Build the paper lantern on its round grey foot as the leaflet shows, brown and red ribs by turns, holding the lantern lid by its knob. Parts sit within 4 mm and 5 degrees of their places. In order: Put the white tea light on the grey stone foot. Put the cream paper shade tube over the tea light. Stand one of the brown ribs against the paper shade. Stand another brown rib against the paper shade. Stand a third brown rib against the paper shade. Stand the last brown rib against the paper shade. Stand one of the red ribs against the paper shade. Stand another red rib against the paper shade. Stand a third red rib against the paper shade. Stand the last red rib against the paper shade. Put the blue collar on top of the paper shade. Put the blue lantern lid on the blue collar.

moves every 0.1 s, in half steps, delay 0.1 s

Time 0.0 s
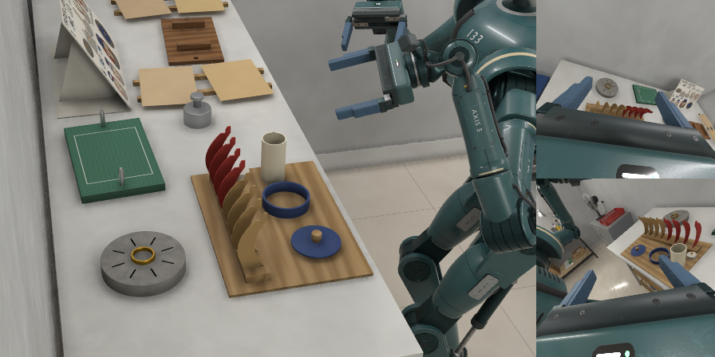C534 R562712693476534409407518531110e601759768 L533677582405532501492473596110e610721545

hold
R500494500 L500494500
R500480500e498480501 L500480500e500480500
R500464500e500464500 L500464500e500464500
R500456500e500456500 L500456500e500456500
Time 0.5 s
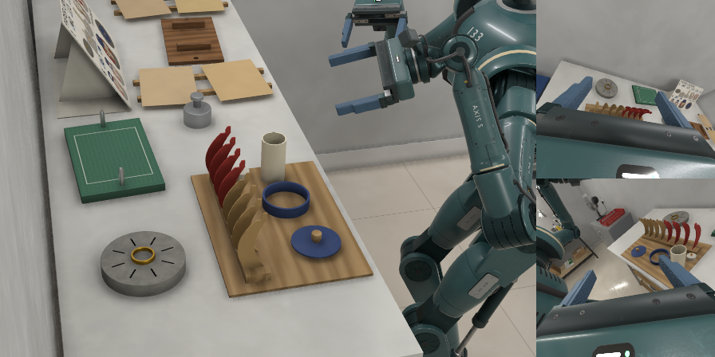C534 R561708693476534409407518531110e600757768 L533674582405532501492473596110e610719545

R500456500e498458501 L500458500e500456500
R500464500e504462500 L500464500e501466502
R500480500e508478499 L500480500e499482503
hold
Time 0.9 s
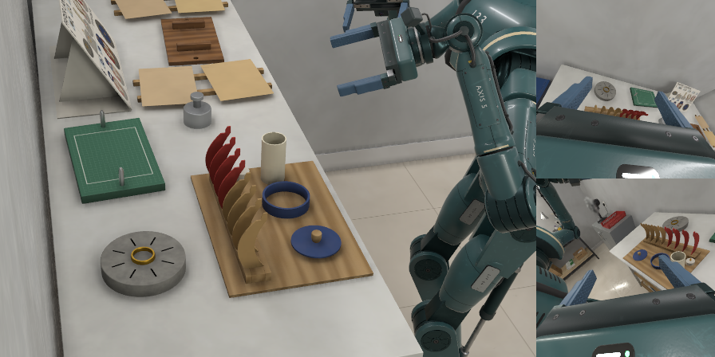C534 R561700693476534409407518531110e601747768 L533665582405532501492473596110e610710545

R500500500
hold
hold
hold
B500501499
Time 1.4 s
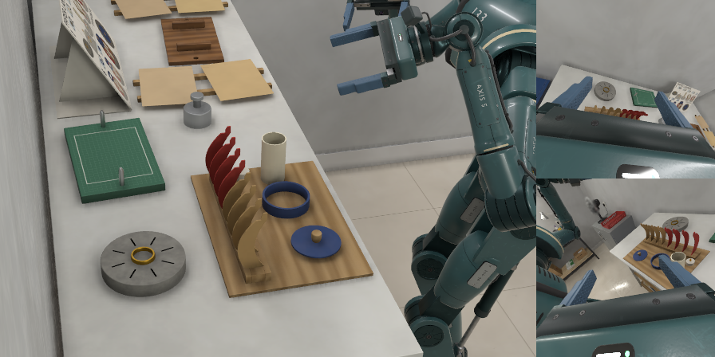C534 R562700693476534409407518531110e601747768 L533665582405532501492473596110e610709545

B500504496
B500509493
B501513489
B501517485
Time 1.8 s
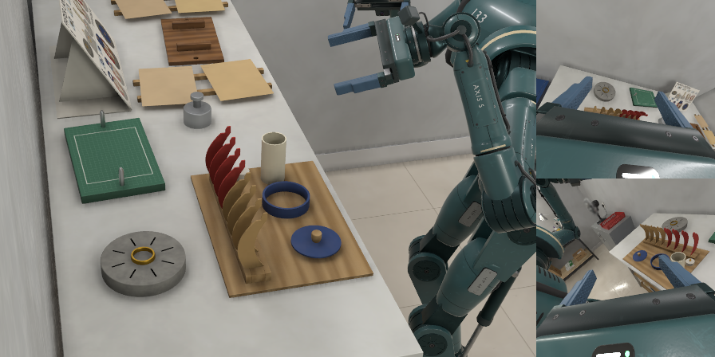C534 R562700692475534409407518532110e602747767 L531665581405532503494473596110e608709544

B501521482
B501524479
B501527477
B501530474
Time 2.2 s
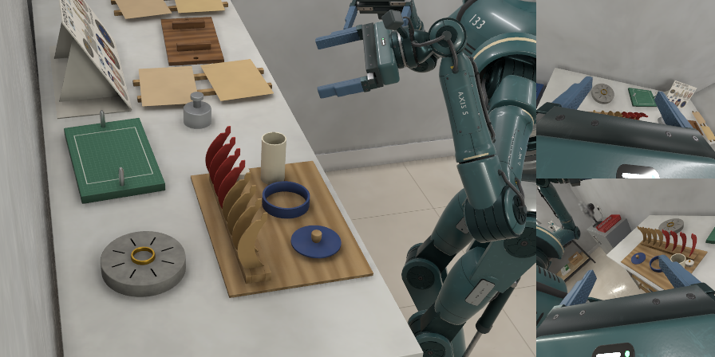C534 R561700687469534411409518538110e606747760 L524665578406532508500473596110e600709537

B502532472
B502534470
B502536469
B502537469
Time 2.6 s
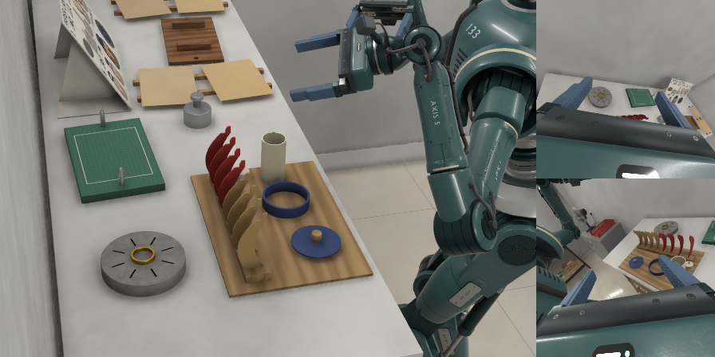C534 R560700680462534414413518546110e611747749 L514665575407532517508473596110e586709527

B502537468
B502537468
B502536468
B502535470
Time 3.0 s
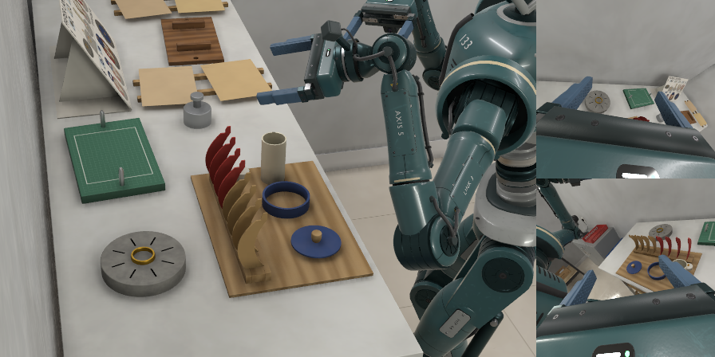C534 R558700672453534418418518554110e616747735 L502665572409532526518473595110e569709517

B502534471
B501532473
B501529475
B501526477
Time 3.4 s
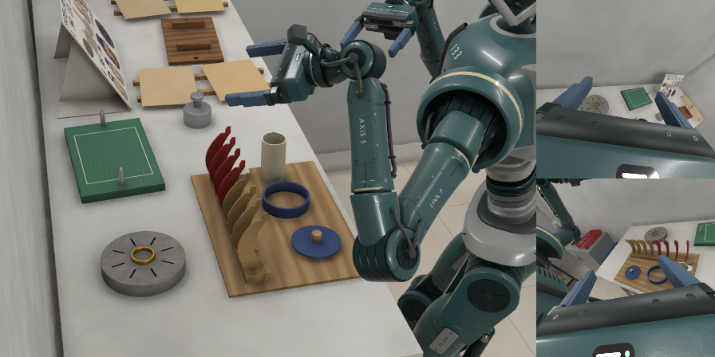C534 R556700665446534423423518561110e619747723 L491665570412532534526473593110e552709510

B501523479
B501519483
B501516487
B501512490
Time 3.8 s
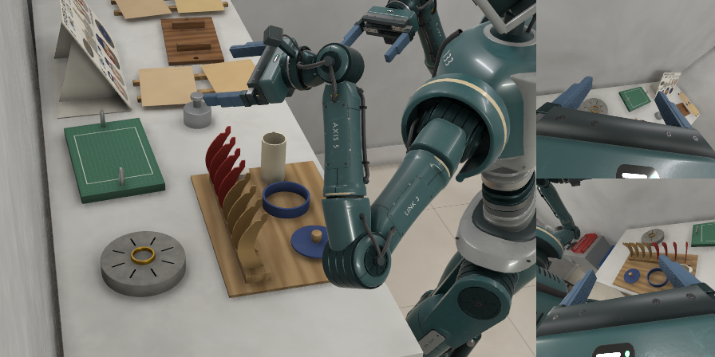C534 R554700660442534426427518566110e620747714 L483665570414532539531473591110e540709506

B500508493
hold
hold
hold
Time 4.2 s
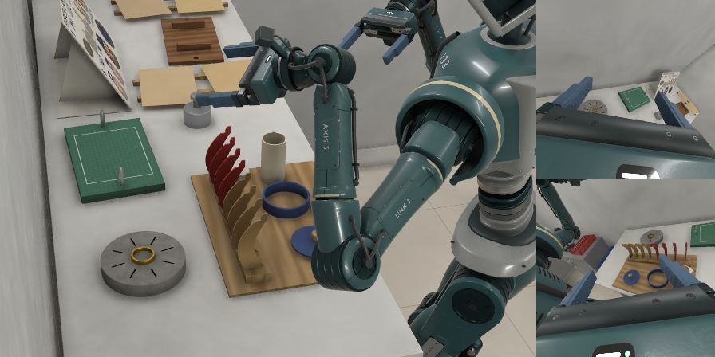C534 R553700659441534427428518567110e621747711 L481665569414532541533473591110e536709504

hold
hold
hold
hold
R511500519
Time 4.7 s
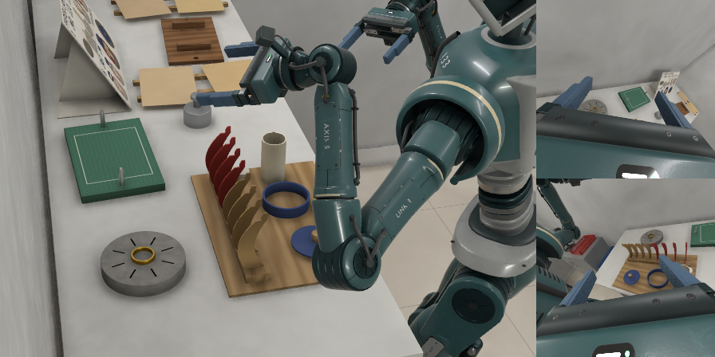C534 R553700659441534427428518567110e621747711 L481665570414532541533473591110e536709504

R524500542
R539502566
R548502582e558500512
R551500589e554498509
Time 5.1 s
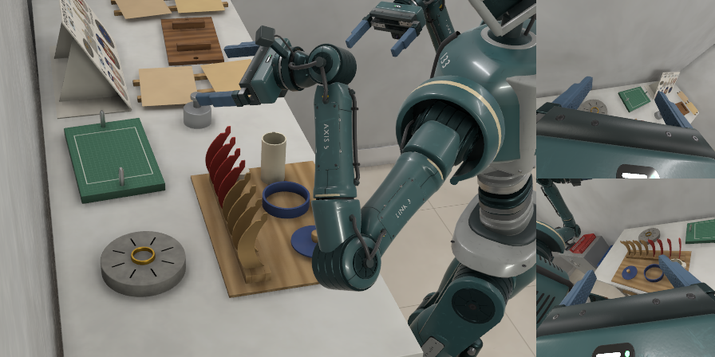C534 R560700670440534427428518567110e628747713 L481665570414532541533473591110e536709504

R549500588e547496508
R539502570
R529502548
R516500526
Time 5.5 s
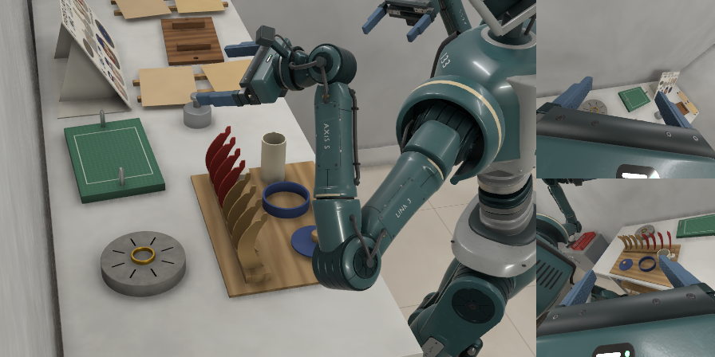C534 R570700687440533427428518567110e638746715 L481665570414532541533473591110e536709504

R504500509
hold
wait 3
L501502502502500499500
L499504503505498496500
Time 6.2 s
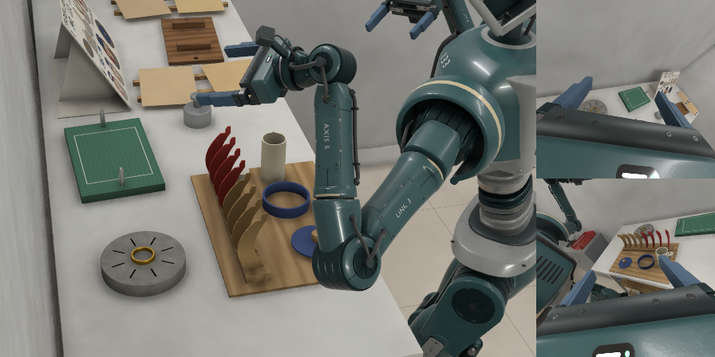C534 R571700689441534427428518567110e640746715 L481665570414532541533473591110e536709504

L500504504507496495500
L501504506508496492500
L499508509509496492500
L498510510513494490500
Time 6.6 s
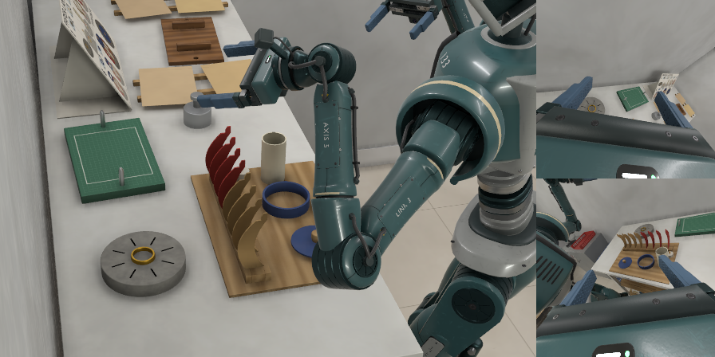C534 R571700689441534427428518567110e640746715 L481666571415533540530468590110e536708504

L498512510514492487500
L500512511516492487500
L501514513517490484500
L499516513519488483500
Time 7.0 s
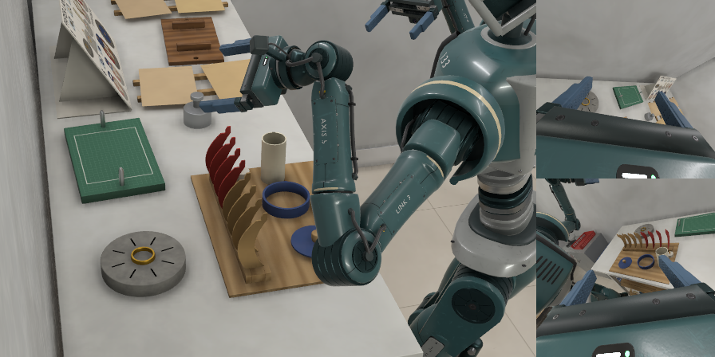C534 R571700689441534427428518567110e640746715 L481669573416537539521456587110e536706504

L499520513523488482500
L499522513524486481500
L500522511524484479500
L500524511525482478500
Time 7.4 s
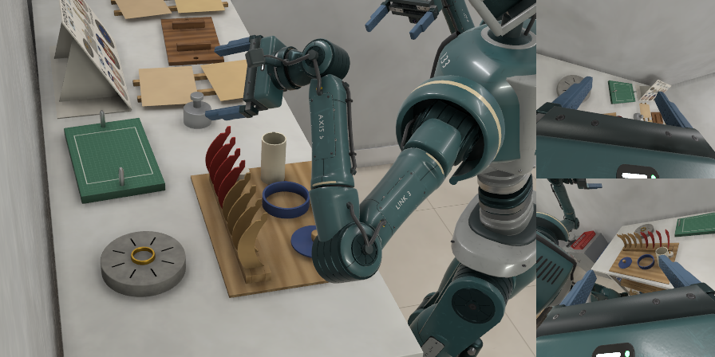C534 R571700689441534427428518567110e640746715 L481673576417542537506440580110e536703503

L500526511527480477500e496486502
L500528511529476477500e497482499
L500530511529474477500e497480499
L498530510531472476500
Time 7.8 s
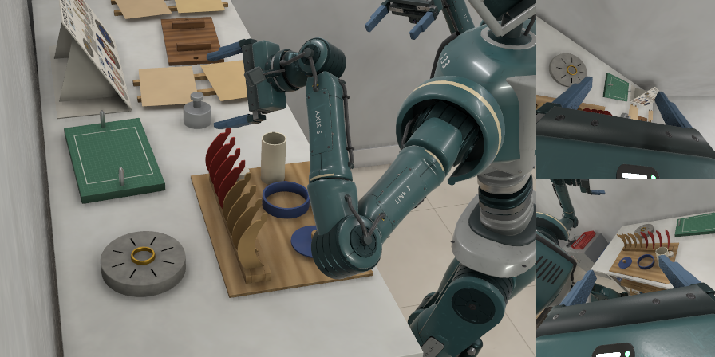C534 R571700689441534427428518567110e640746715 L481679578419548534482425564110e535700502

L495526509534472479500
L486520513540472483500
L471506523553472490500e493504505
L448478542566480506500e490520511
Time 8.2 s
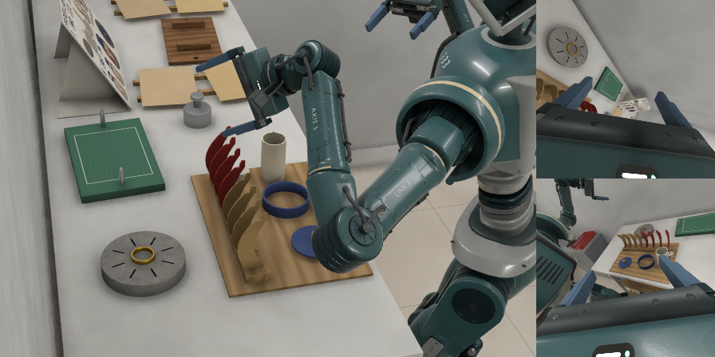C534 R571700689441534427428518567110e640746715 L479684581420552530459416536110e535696502

L435448556573492523500e483542521
L440428563569504533500e479552527
L456420565561514541500e479552533
L475418568554522544500e480552535
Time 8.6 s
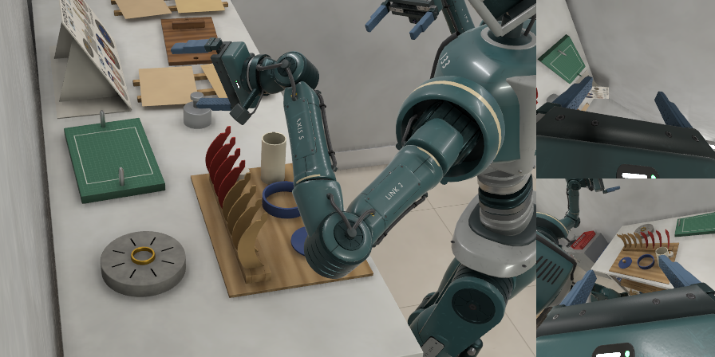C534 R571700689441534427428518567110e640746715 L466675592413522544469406486110e532703506

L496422571548528545500e478550540
L515428576541532544500e476546545
L538440584533538542500e475542548
L560454594525546544500e476538550
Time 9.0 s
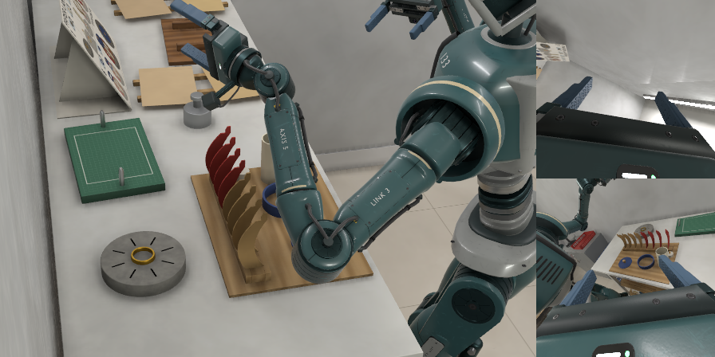C534 R571700689441534427428518567110e640746715 L464658607424475560494411455110e526713515

L579470599516550543500e477536553
L597488604507554543500e477532558
L611510607498556540500
L625532607489558540500e479522561
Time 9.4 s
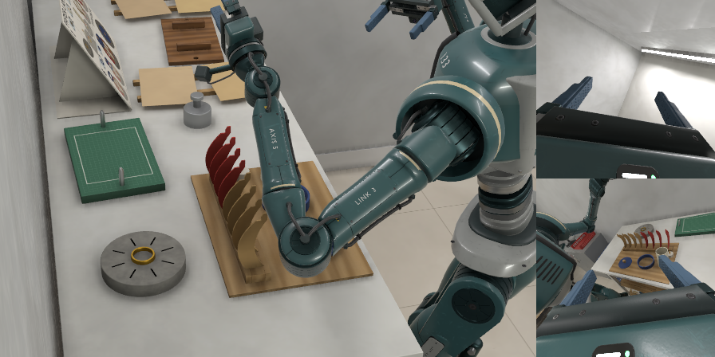C534 R571700689441534427428518567110e640746715 L480651629462448576503417444110e521720527

L632552604482558538500e479516563
L635576601470556537500e479512563
L635596592464554537500e479506563
L629614582455552537500e480500565
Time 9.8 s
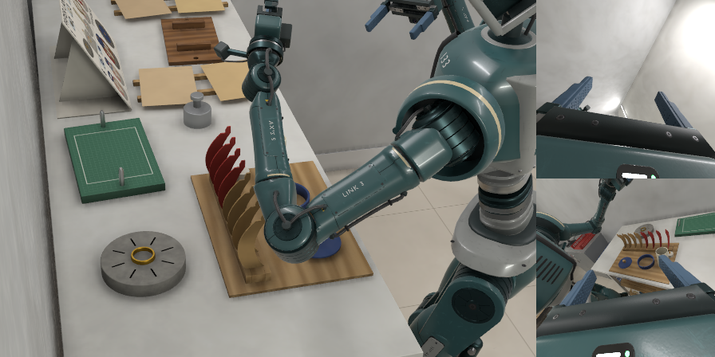C534 R571700689441534427428518567110e640746715 L508662653513456589505411455110e516724541

L619628569449548537500e482494564
L607640556442540538500e480484561
L588644543438530538500e479476557
L564642527438518538500e478466551
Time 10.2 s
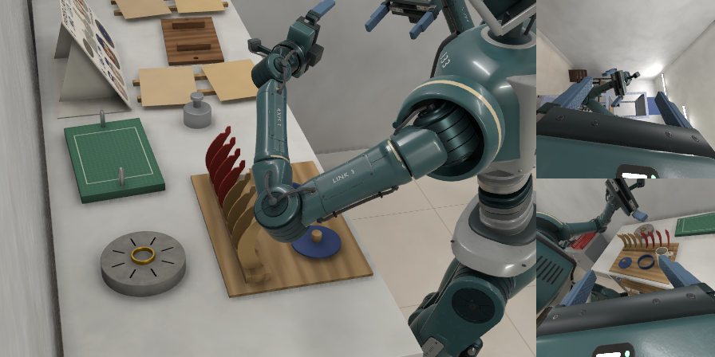C534 R571700689441534427428518567110e640746715 L535690670551500586520403488110e512723555

L539636516438510538500e480462545
L517624504442502538500
L498614494448496540500
L480602489453492542500
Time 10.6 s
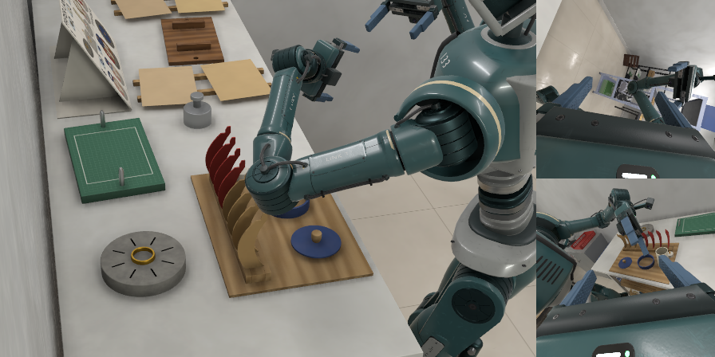C534 R571700689441534427428518567110e640746715 L545721674551552569546416529110e508716565

L465588485457488542500
L453574483462484543500
L446560482467482540500e492458527
L444546481474482540500e492456523
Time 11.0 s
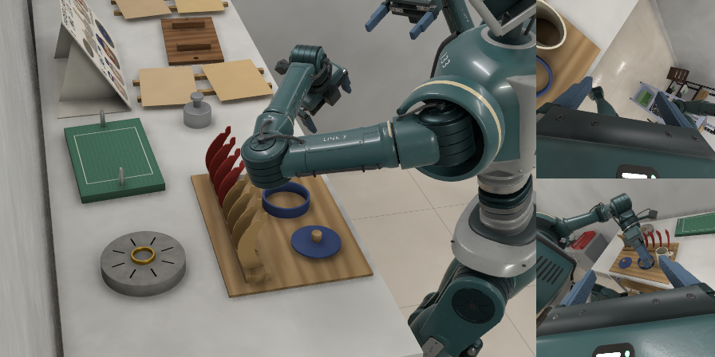C534 R571700689441534427428518567110e640746715 L538741671523584549564449557110e506707572

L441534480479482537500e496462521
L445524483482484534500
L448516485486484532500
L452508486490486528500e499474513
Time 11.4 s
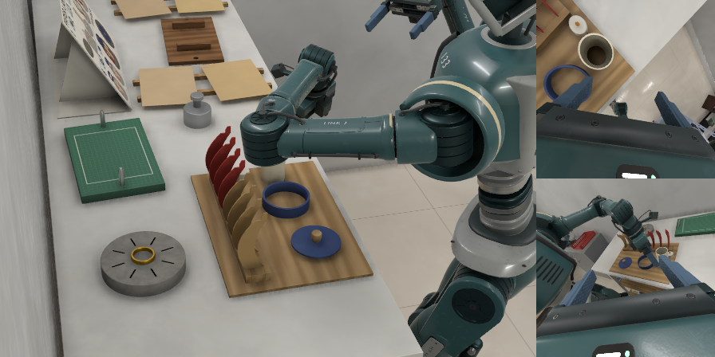C534 R571700689441534427428518567110e640746715 L525749667492594534565479573110e505699577

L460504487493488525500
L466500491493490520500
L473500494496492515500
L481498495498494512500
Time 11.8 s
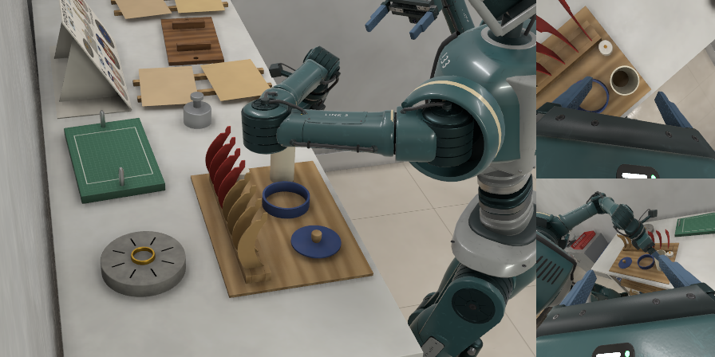C534 R571700689441534427428518567110e640746715 L516750664472592526560496580110e505695580

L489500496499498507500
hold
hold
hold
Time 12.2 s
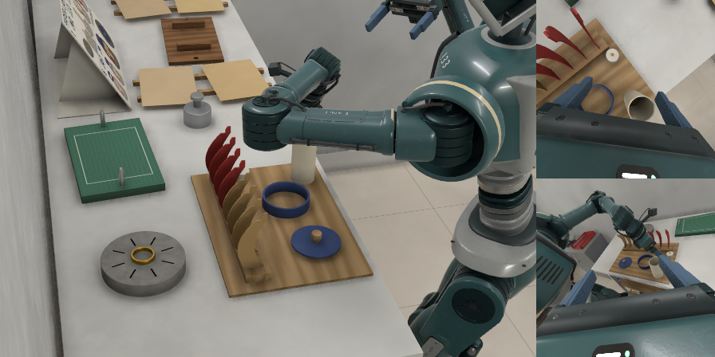C534 R571700689441534427428518567110e640746715 L513750663466591524558500581110e505694580

L492506501500490500460e501494508
L479512502501478502460e502502510
L463524505502460504460e506516519
L446536506502444506460e511520536
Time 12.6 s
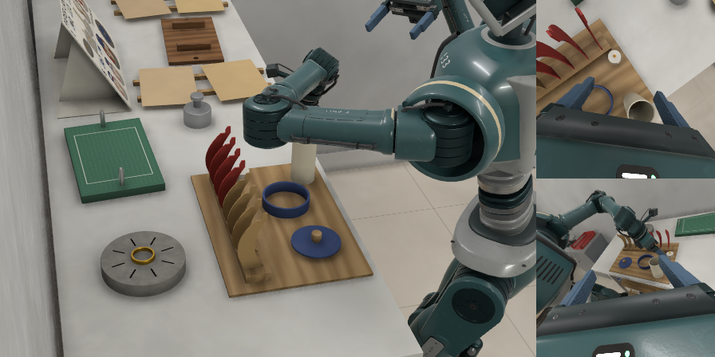C534 R571700689441534427428518567110e640746715 L511751663463590522551500586100e505694581

L433544507501430508460e517526549
L429548507501422508466
L435546506501426508500
L445542504501438506500
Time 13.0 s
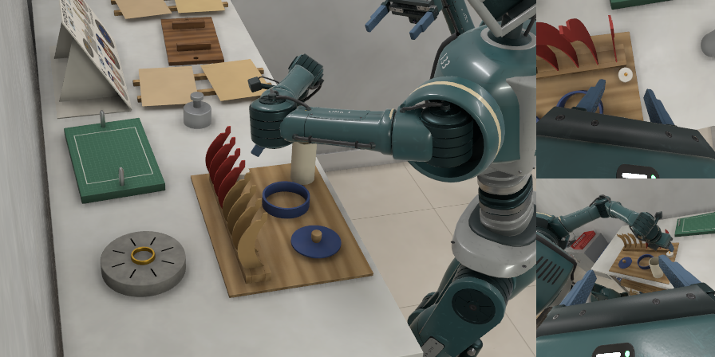C534 R571700689441534427428518567110e640746715 L497761665453588501503500600064e509700591

L466534502500462504500
L487526501499484503500
L498514501
L500506500
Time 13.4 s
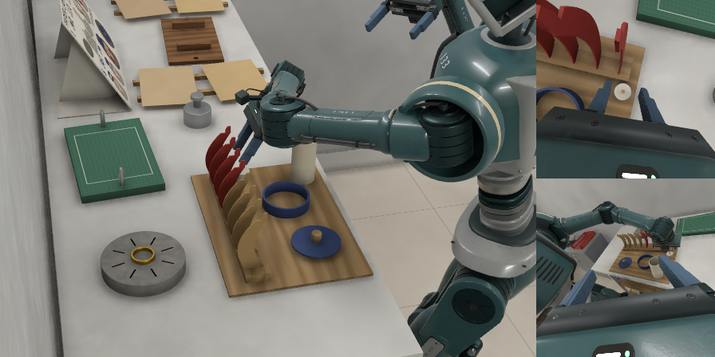C534 R571700689441534427428518567110e640746715 L489768665452587486471500596048e513705600

hold
hold
hold
L500510500
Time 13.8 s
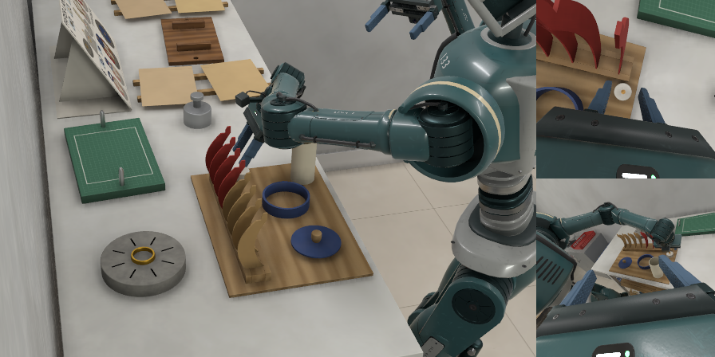C534 R571700689441534427428518567110e640746715 L489769665452587486471500596048e514706600

L499522498
L499532498
L502538499
L503534501
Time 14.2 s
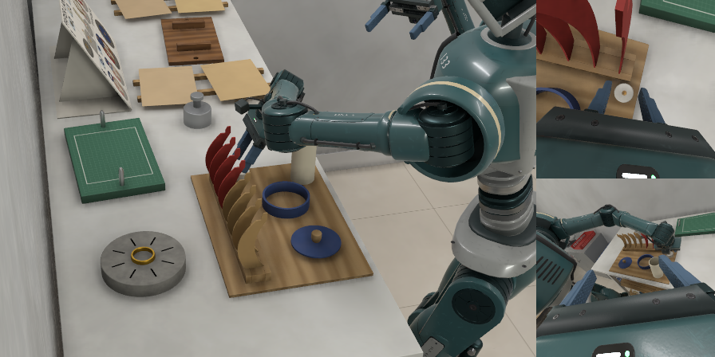C534 R571700689441534427428518567110e640746715 L488775665452587486471500596048e514708600

L500522500
L500512500
hold
hold
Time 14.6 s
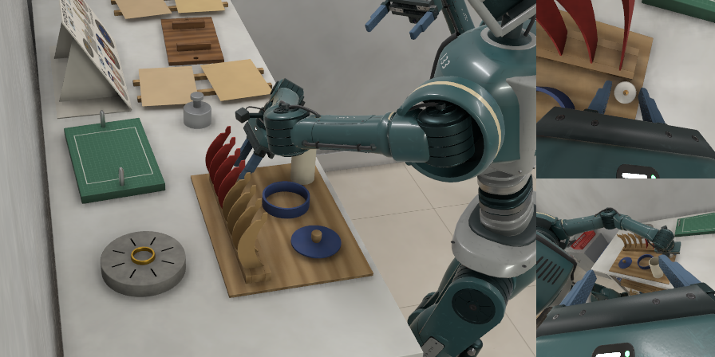C534 R571700689441534427428518567110e640746715 L489779665452587486471500596048e516711601

hold
L500498500501500502495
hold
L500500500500500500495
hold
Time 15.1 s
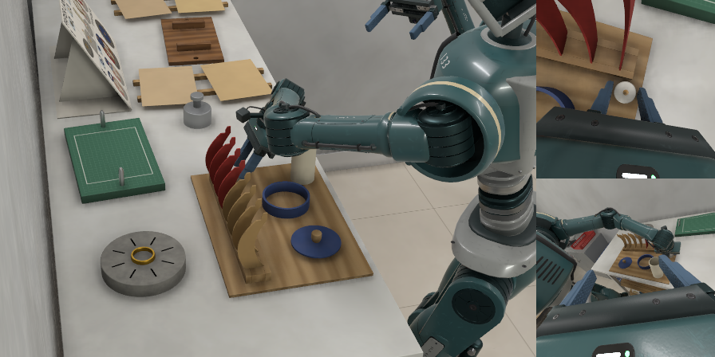C534 R571700689441534427428518567110e640746715 L489779665451586486471499596039e516711601

L500500500500500500495
hold
L500500500500500500495
hold
L500500500500500500495
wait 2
L500486500
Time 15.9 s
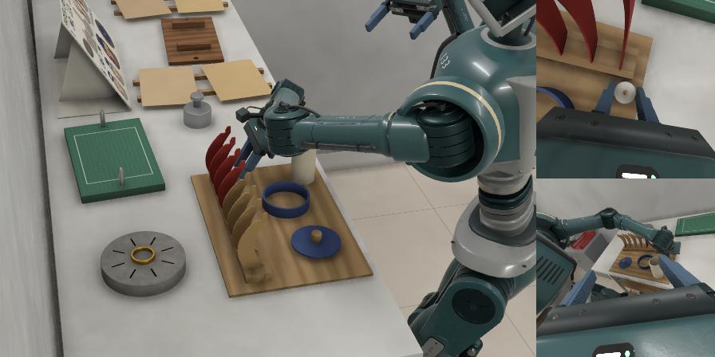C534 R571700689441534427428518567110e640746715 L489779665452586486471499596035e516711601

L500470500
L498442501
L497416503
L491394510
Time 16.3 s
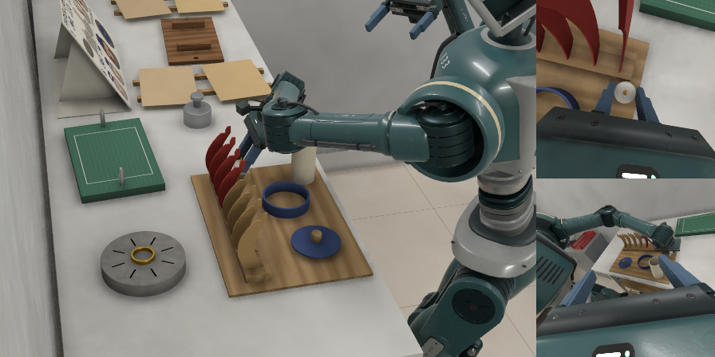C534 R571700689441534427428518567110e640746715 L489772665451586486471499596035e514707600

L478392516500502500500
L445428524499506498500
L409470526499510498500
L392494501500512500500
